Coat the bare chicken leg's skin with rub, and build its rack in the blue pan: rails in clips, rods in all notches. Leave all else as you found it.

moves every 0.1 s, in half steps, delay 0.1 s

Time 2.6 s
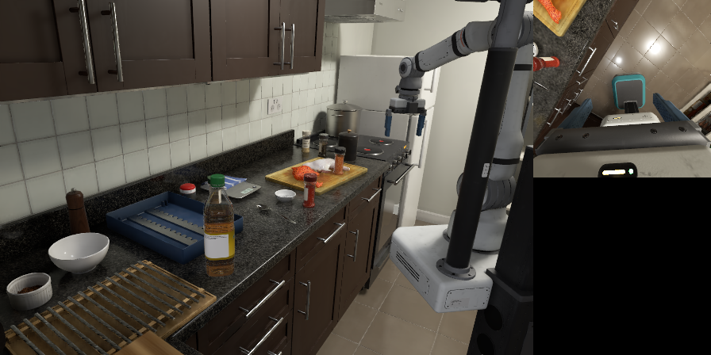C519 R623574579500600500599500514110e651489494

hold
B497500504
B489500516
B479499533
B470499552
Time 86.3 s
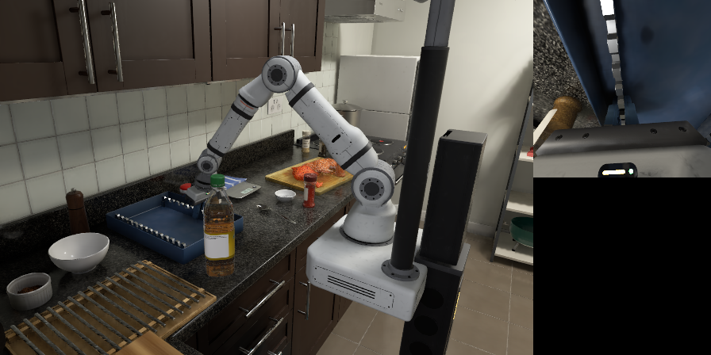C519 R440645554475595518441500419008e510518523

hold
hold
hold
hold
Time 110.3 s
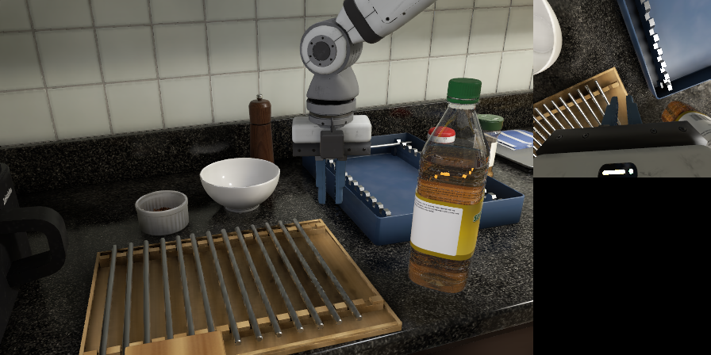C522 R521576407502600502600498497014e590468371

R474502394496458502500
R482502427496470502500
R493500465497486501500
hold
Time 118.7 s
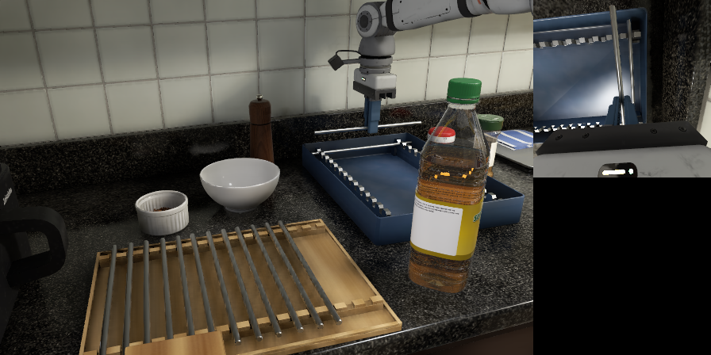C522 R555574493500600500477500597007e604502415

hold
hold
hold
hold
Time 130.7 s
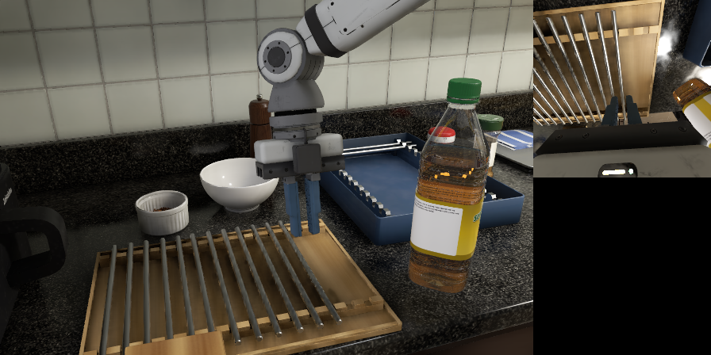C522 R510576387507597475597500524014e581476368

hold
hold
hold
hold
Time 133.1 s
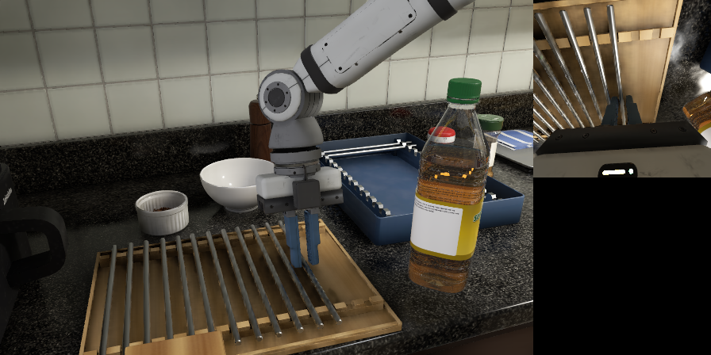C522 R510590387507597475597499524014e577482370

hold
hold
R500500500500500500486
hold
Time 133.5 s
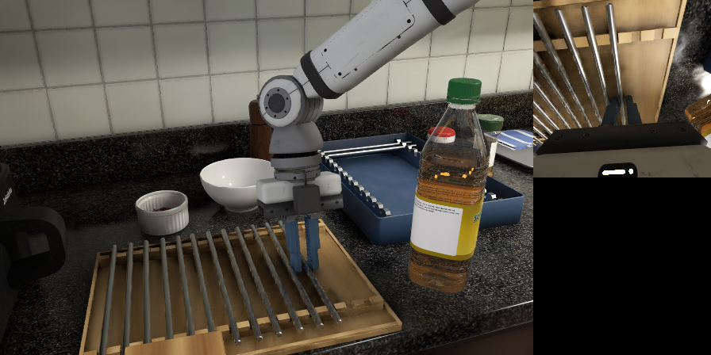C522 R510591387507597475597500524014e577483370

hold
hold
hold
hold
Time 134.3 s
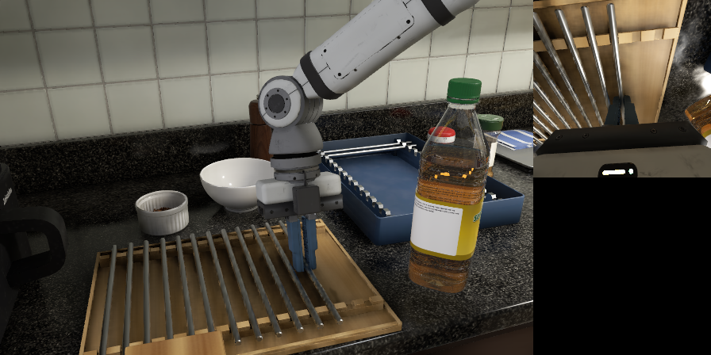C522 R510591387507597475597500524007e577483370

hold
hold
hold
hold
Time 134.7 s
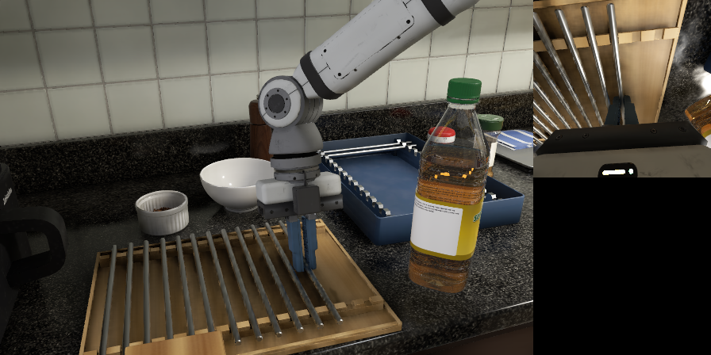C522 R510591387507597475597500524007e577483370

hold
hold
hold
hold
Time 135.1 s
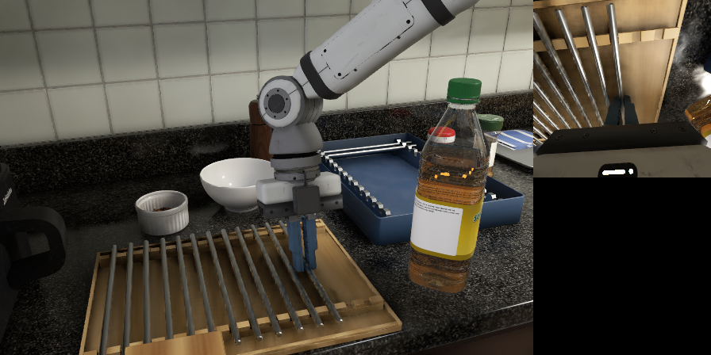C522 R510591387507597475597500524007e577483370

hold
R500460500
R505426508502496501500
R524418545510478506500
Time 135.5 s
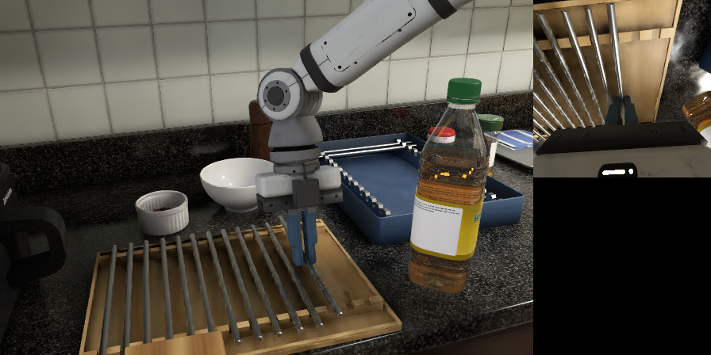C522 R510586388507597475597500524007e578481369

R545434587517460511500
R554454614520450510500
R556472622517446506500
R551488626516444501500
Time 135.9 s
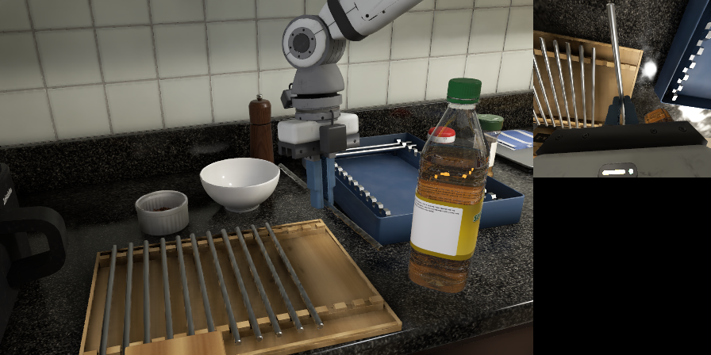C522 R520573406505599488585502552007e587472372

R548498631514444497500
R548506631510444495500
R549506629508444491500
R550506628508444491500
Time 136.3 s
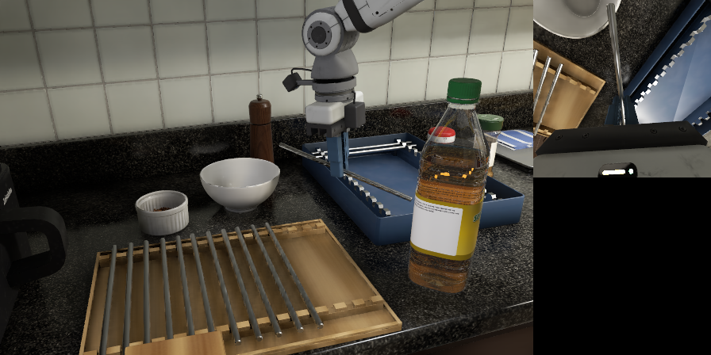C522 R530573434510600499557495582007e591474381

R553502627509444489500
R558500626509444489500
R559500624508446486500
R559500624507446485500
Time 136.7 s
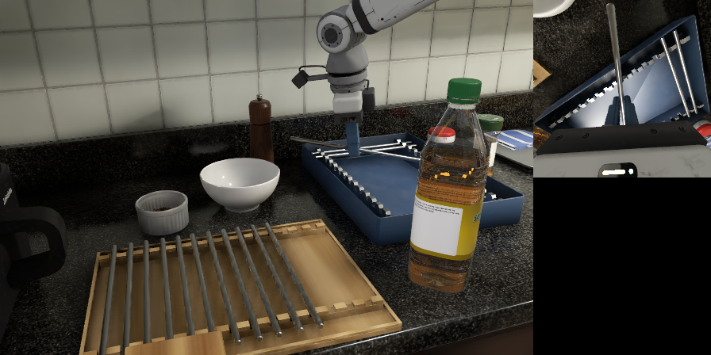C522 R542573461516598510518487597007e594481392

R557500620508446484500
R550500602507456485500
R538500575505468489500
R520500540503482495500
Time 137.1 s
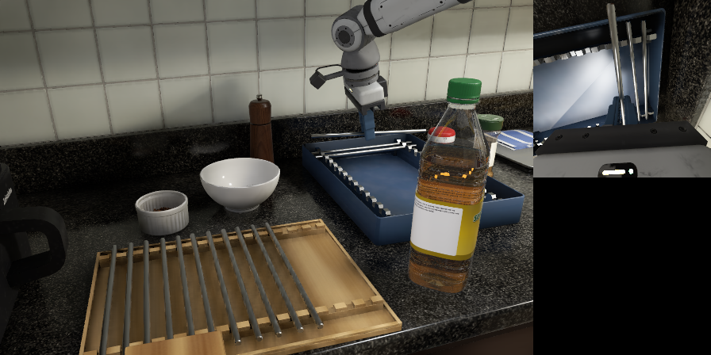C522 R554573486521595521480483596007e598491404

hold
hold
R499498497
hold
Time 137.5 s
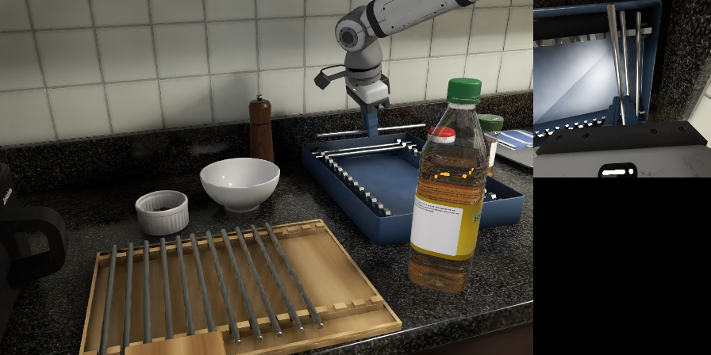C522 R555574487521595522477483596007e598491404

hold
hold
hold
hold
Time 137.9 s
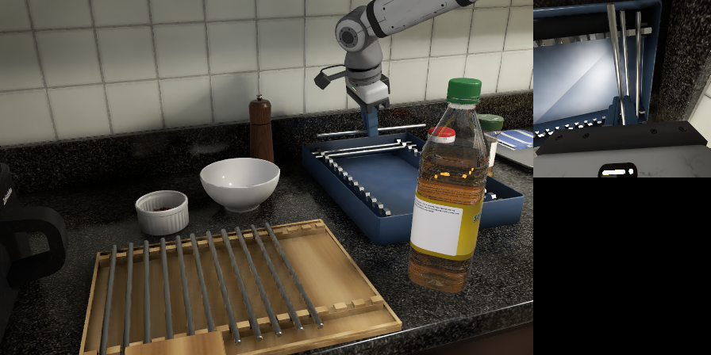C522 R555574487521595522477483596007e598491404

hold
hold
hold
hold
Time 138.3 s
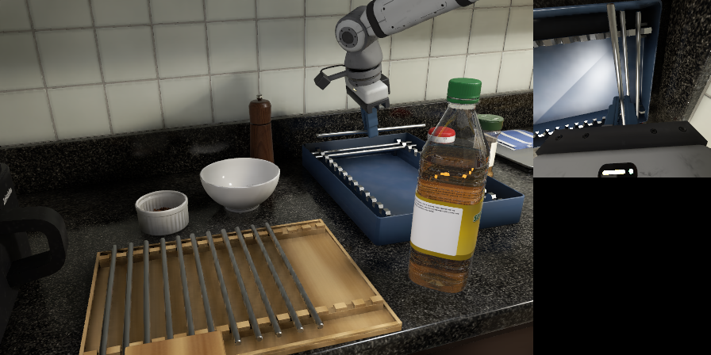C522 R555574487521595522477483596007e598491404

hold
hold
hold
hold
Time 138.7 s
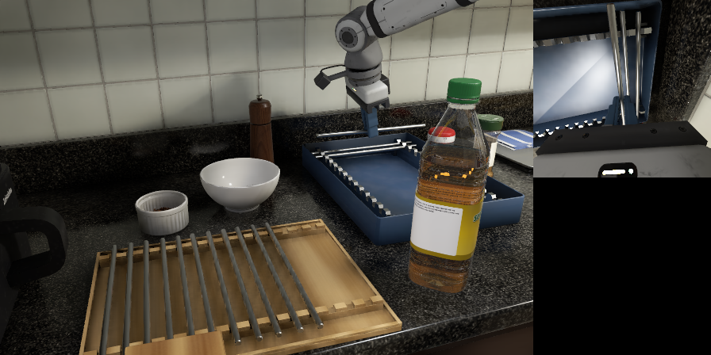C522 R555574487521595522477483596007e598491404

hold
hold
hold
hold
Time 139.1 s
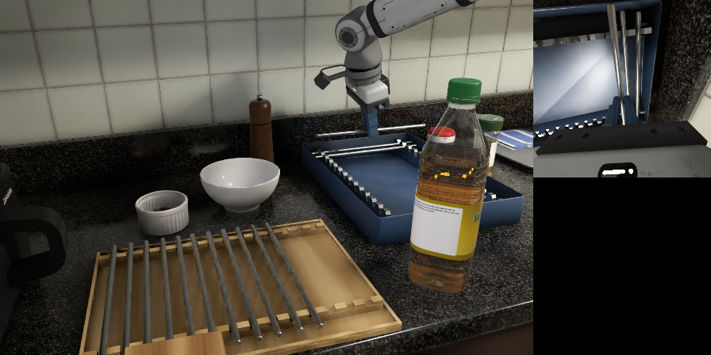C522 R555574487521595522477483596007e598491404

hold
hold
hold
hold
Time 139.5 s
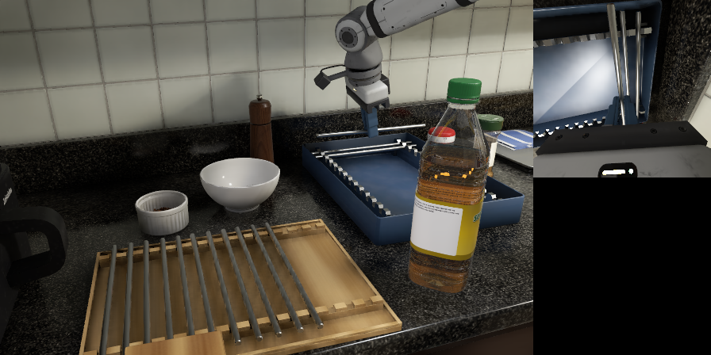C522 R555574487521595522477483596007e598491404

hold
hold
hold
hold
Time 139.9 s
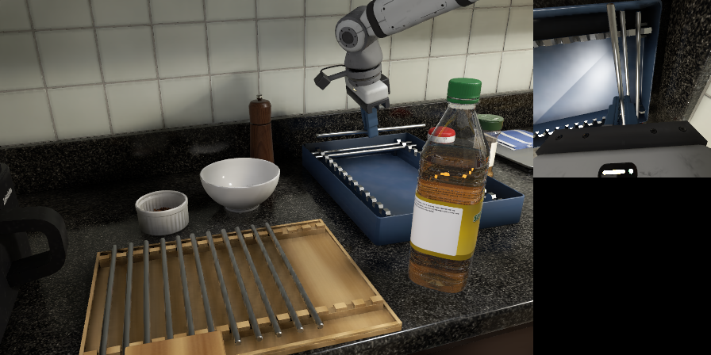C522 R555574487521595522477483596007e598491404

hold
hold
R501526498500498500500
R501552498
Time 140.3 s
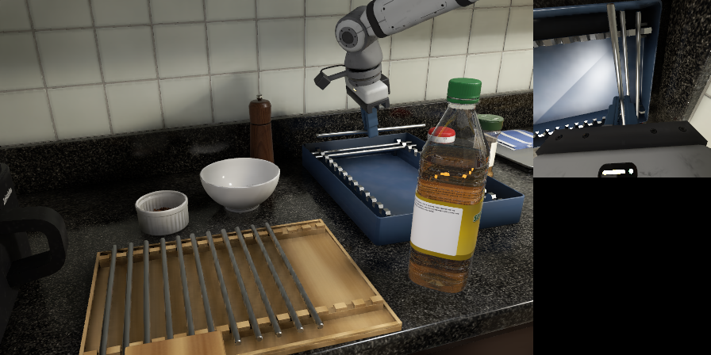C522 R555575487521595522477483596007e598491405

R500558500
R500546500
R501534498
R501526498
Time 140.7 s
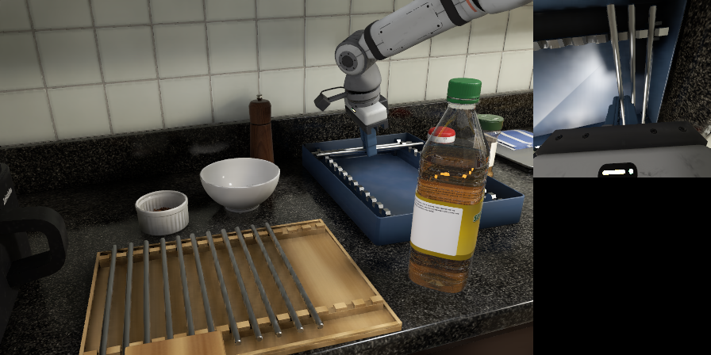C522 R555585487521595522476483596007e597495406

R500514500
hold
hold
hold
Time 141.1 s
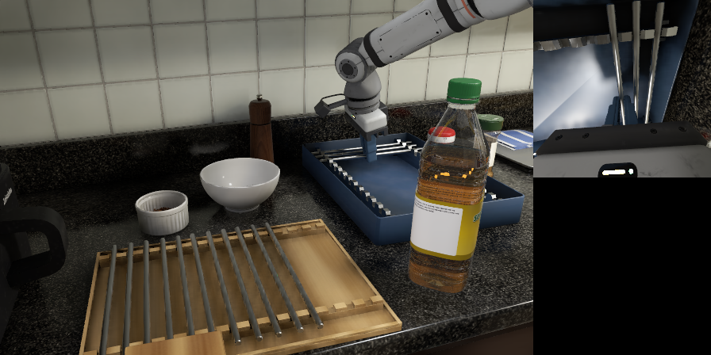C522 R555588487521595523476483596007e596496406

hold
R500502500500500500510
R500502500500500500507
hold
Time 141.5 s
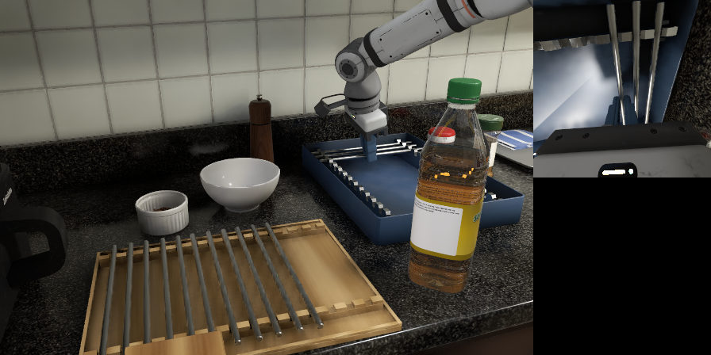C522 R555588487521595523476483596007e596496406

hold
R499490497
R501458491
R496430476499506502500
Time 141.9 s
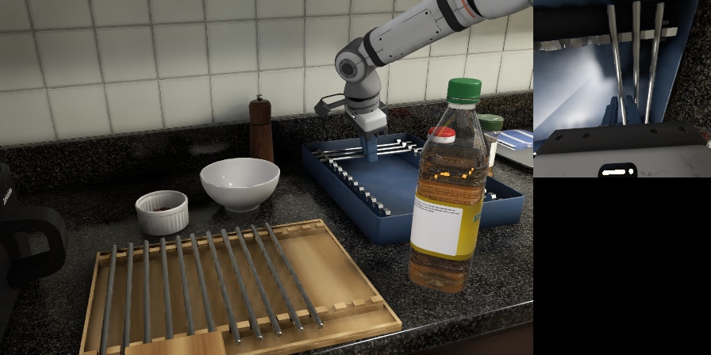C522 R555585486521595522476483596014e597494406

R474434436497524508500
R450456398494542513500
R436474380492552514500
R434482379490556513500
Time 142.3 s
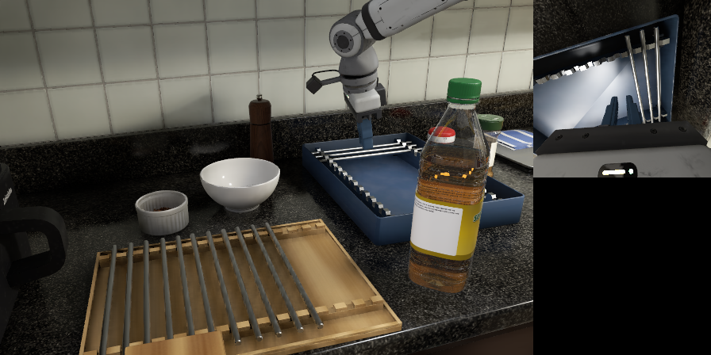C522 R548575471519597516498484599014e596486399

R434490379491556511500
R433494376489556510500
R435500374490558508500
R438504376491558506500
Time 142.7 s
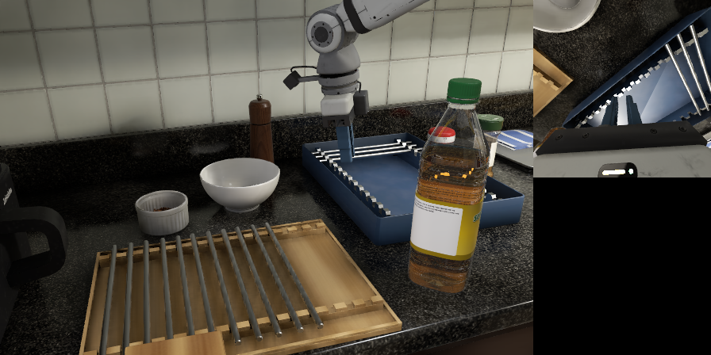C522 R533573445515599503539492592014e591480389

R439510375490556505500
R439510375488556504500
R439510375487556502500
R439508375487556499500
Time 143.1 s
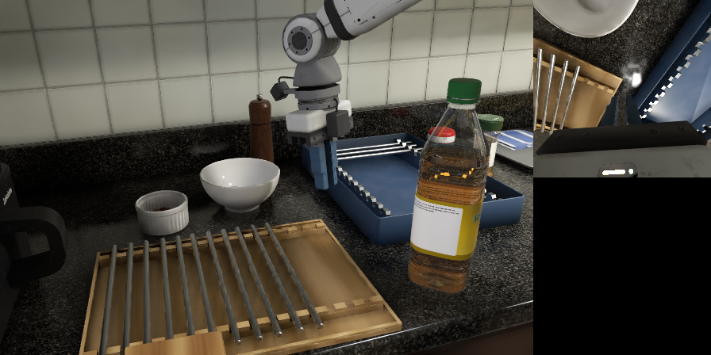C522 R520574419510599491574499568014e586478379

R439506375488554497500
R442506381487552494500
R453504402487544494500
R464504428490532496500
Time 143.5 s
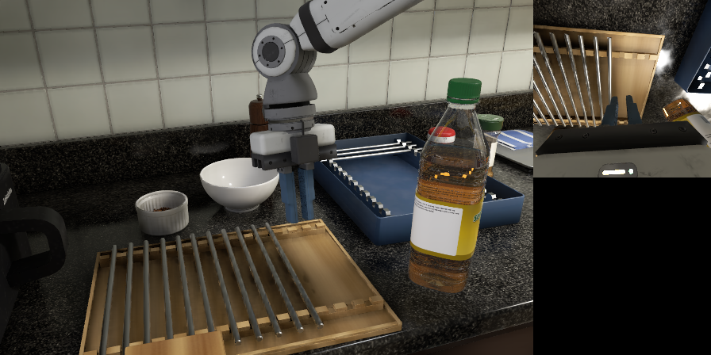C522 R507576391507597477595500531014e579479369

R481502462496518500500
R494500487498506499500
hold
R501500503
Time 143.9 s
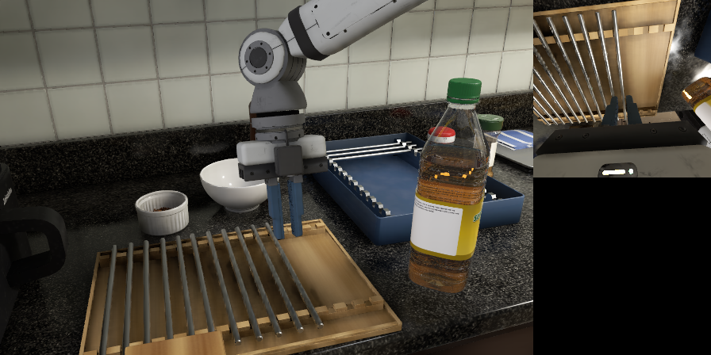C522 R504576386507597475597499524014e578480367

hold
hold
hold
hold
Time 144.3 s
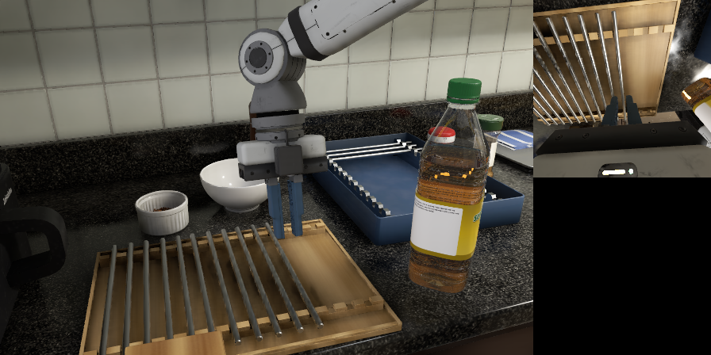C522 R504576386507597475597499524014e578480367

hold
hold
hold
hold
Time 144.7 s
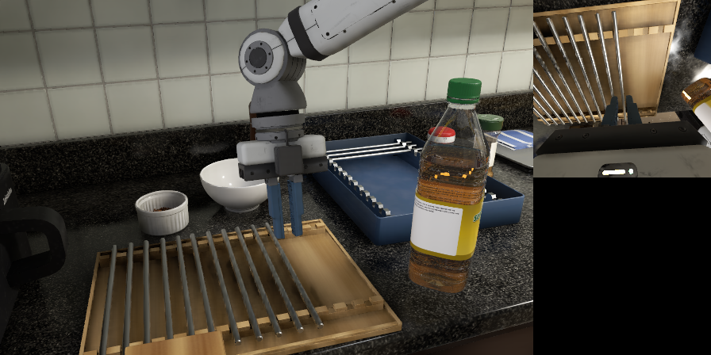C522 R504576386507597475597500524014e578480367

hold
hold
hold
hold
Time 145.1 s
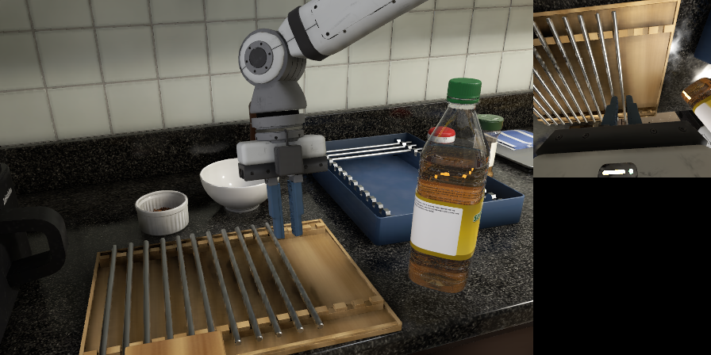C522 R504576386507597475597500524014e578480367

hold
hold
hold
hold
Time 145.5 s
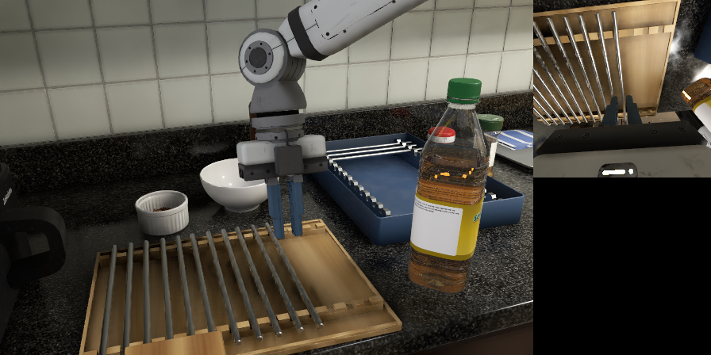C522 R504576386507597475597500524014e578480367

hold
hold
hold
hold
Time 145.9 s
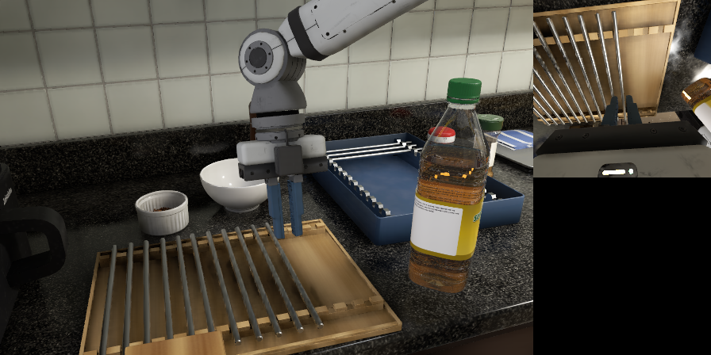C522 R504576386507597475597500524014e578480367

hold
hold
hold
hold
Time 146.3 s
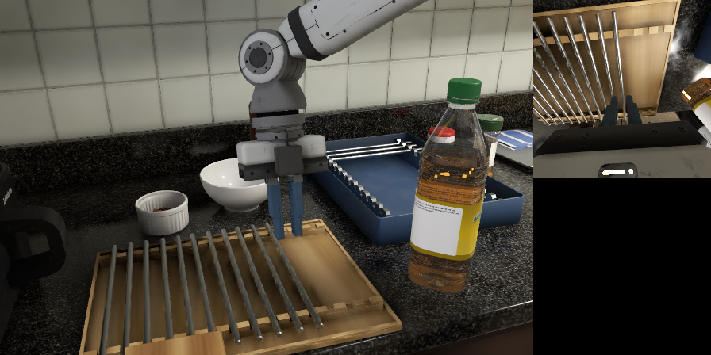C522 R504576386507597475597500524014e578480367

hold
hold
R502526501
R501552503
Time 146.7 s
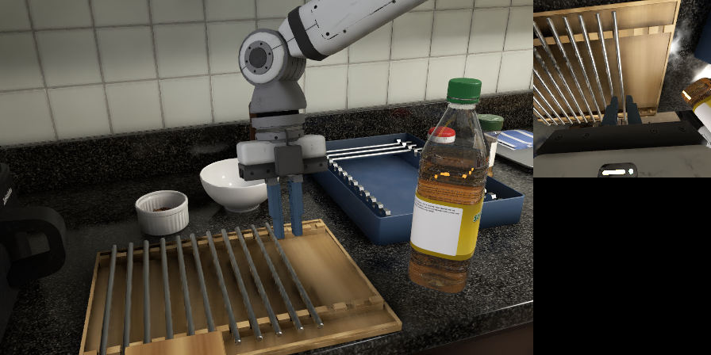C522 R505578386506597475597500524014e578481367

R501560503
R500548500
R503536499
R500526500
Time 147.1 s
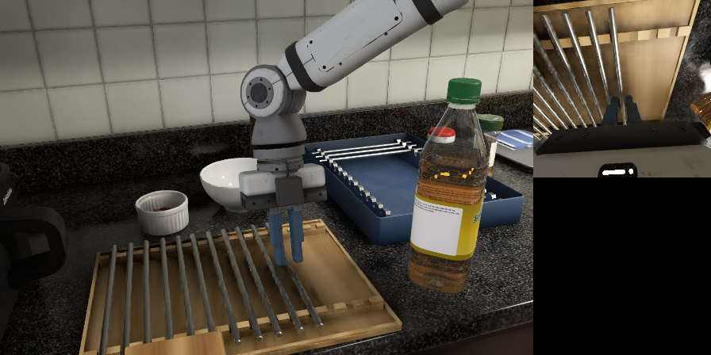C522 R505588386507597475597499524014e575485369

R500516500
hold
hold
R500498500500500500486
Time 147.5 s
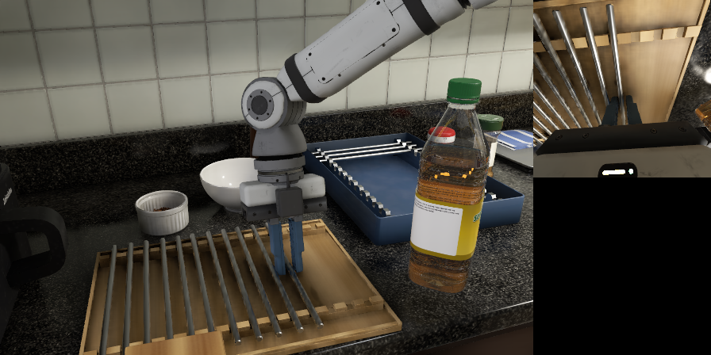C522 R505591386507597475597500524014e574487369

hold
hold
hold
hold
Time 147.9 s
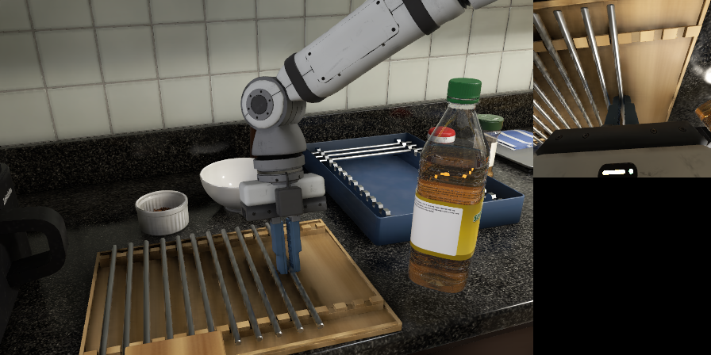C522 R505591386507597475597500524007e574487369

hold
hold
hold
hold
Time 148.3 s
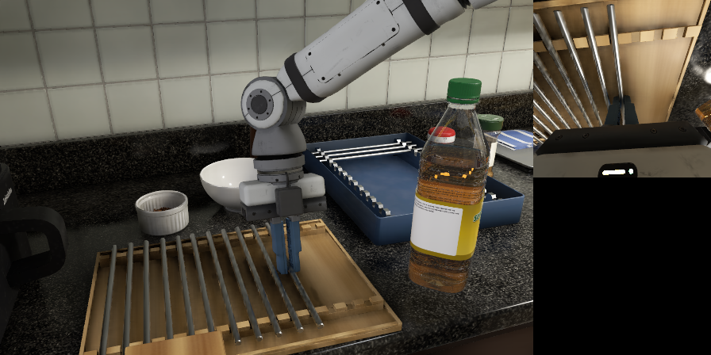C522 R505591386507597475597500524007e574487369

hold
hold
hold
hold
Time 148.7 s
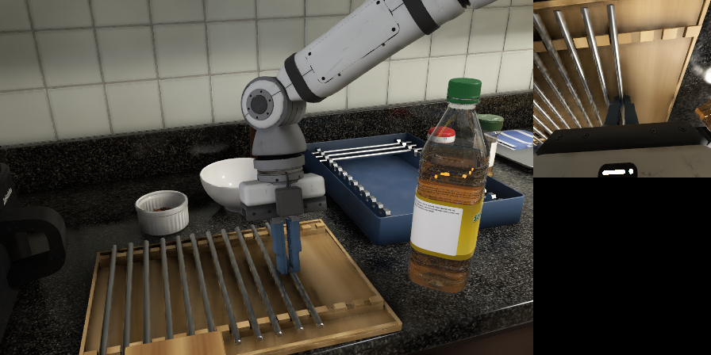C522 R505591386507597475597500524007e574487369

hold
hold
hold
R502462501
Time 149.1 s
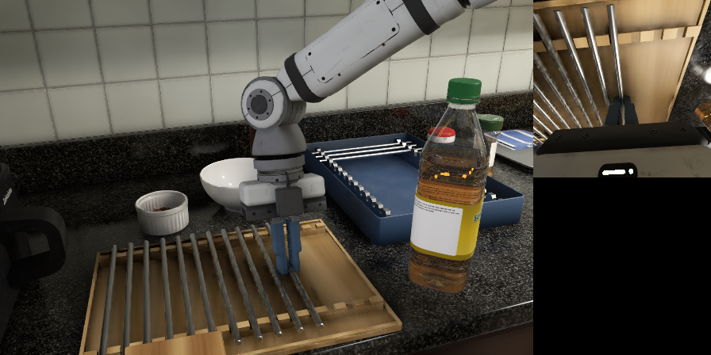C522 R505591386507597475597500524007e574487369

R507426507502496501500
R530412540506478506500
R552426575511458509500
R563448603514446508500
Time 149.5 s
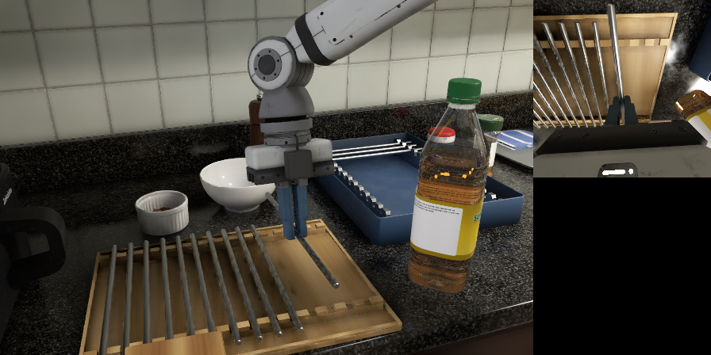C522 R509577392506597478594501534007e579480369

R566466614513442506500
R563484619508442503500
R557496625506444499500
R554504628504444498500
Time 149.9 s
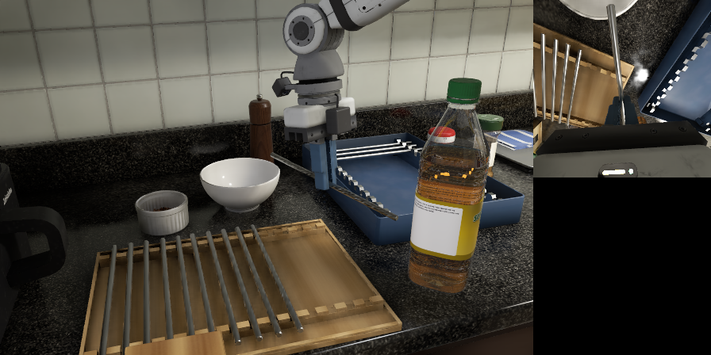C522 R522571416509599488571502570007e588473376

R554504625502444497500
R558502623501444494500
R560502622501444494500
R564504620501444494500
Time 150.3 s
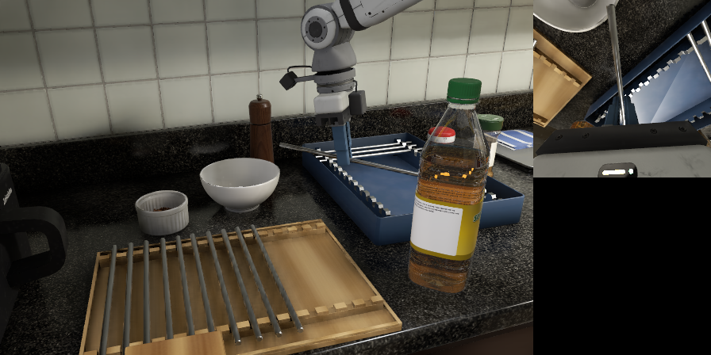C522 R536572446516599495532499595007e591482391

R567504619500444493500
R568504618501444491500
R567504612501446491500
R558504593501456491500
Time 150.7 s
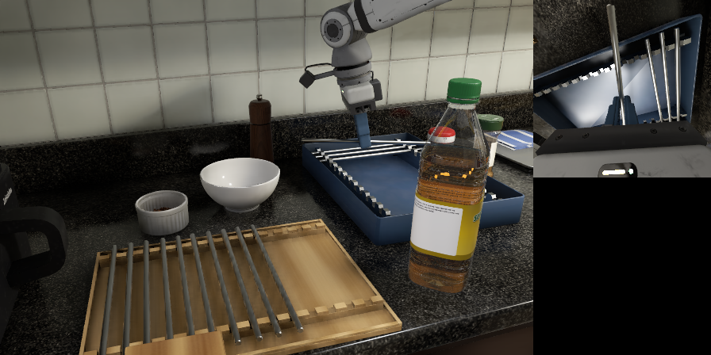C522 R548573468522598502496499600007e594488399

R544504570500466493500
R522502537500480496500
R507500511
hold
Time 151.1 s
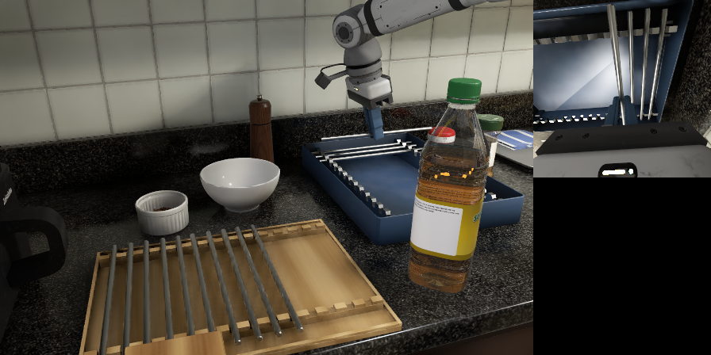C522 R556573481525597506475500597007e597494406

hold
hold
hold
hold
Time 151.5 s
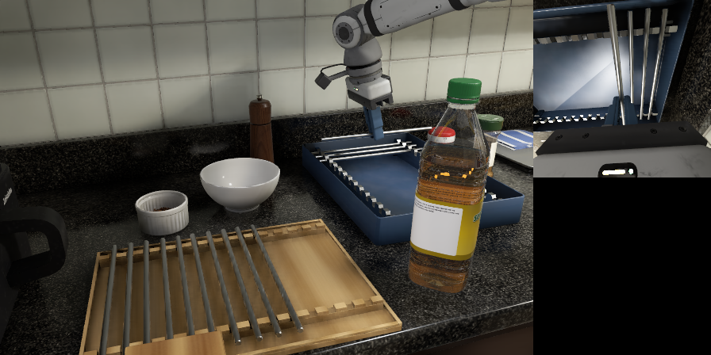C522 R556573481525597506475500597007e597494406

hold
hold
hold
hold
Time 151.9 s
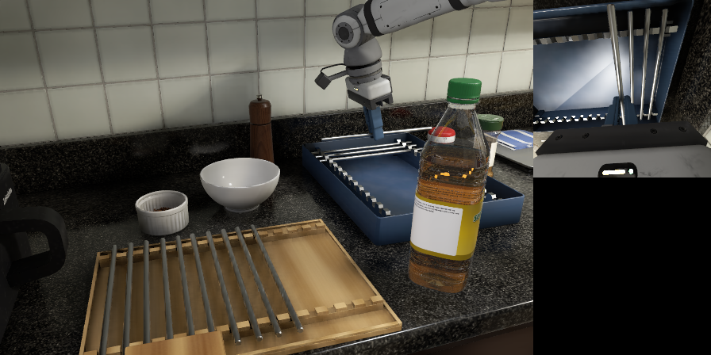C522 R556573481525597506476500597007e597494406

hold
hold
hold
hold
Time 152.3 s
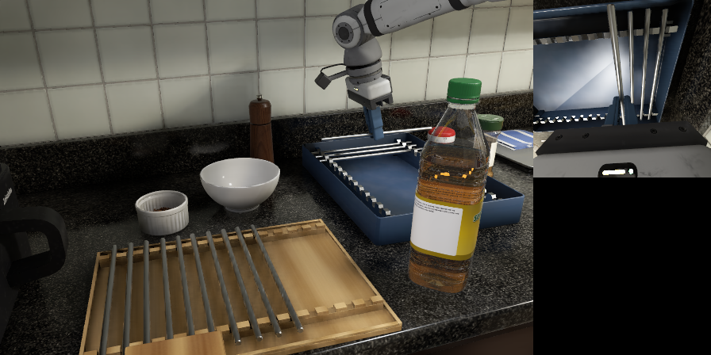C522 R556573481525597506476500597007e597494406

hold
hold
hold
hold
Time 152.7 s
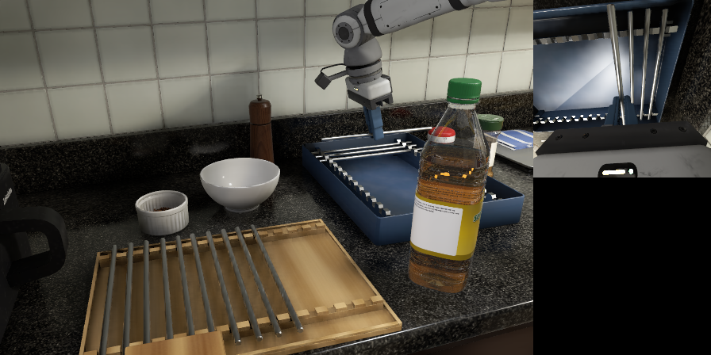C522 R556573481525597506476500597007e597494406

hold
hold
hold
hold
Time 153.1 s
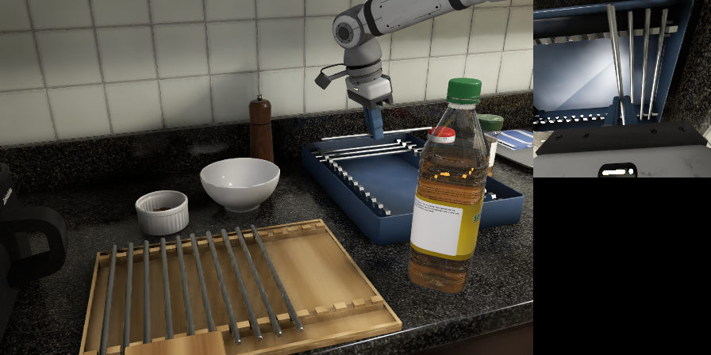C522 R556573481525597506476500597007e597494406

hold
hold
hold
hold
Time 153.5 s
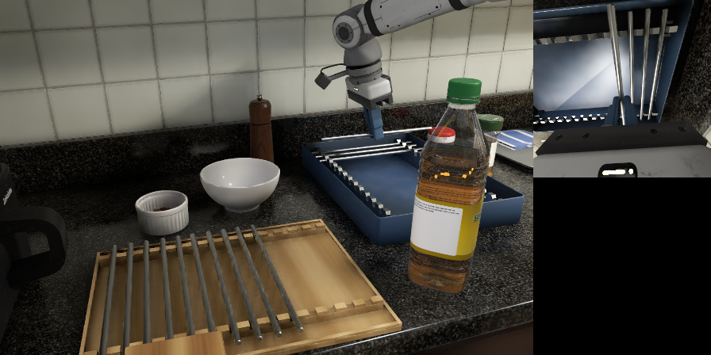C522 R556573481525597506476500597007e597494406

hold
hold
hold
hold
